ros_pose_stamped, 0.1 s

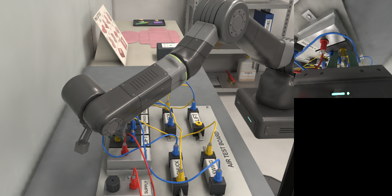R 641 274 80, -21 -54 -82, 93 -36 0, 27. Base. Camera 571 898 524, -2 -88 -47, -100 2 0
pose: {position: {x: 0.6414, y: 0.2737, z: 0.0799}, orientation: {x: 0.786, y: 0.539, z: -0.249, w: 0.170}}
gripper: {position: 0.0275}
base: {forward: 0.0000, left: 0.0000, turn_left: 0.000}

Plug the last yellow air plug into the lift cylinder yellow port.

pose: {position: {x: 0.6444, y: 0.2836, z: 0.0980}, orientation: {x: 0.784, y: 0.545, z: -0.239, w: 0.174}}
base: {forward: -0.0002, left: -0.0002, turn_left: 0.000}
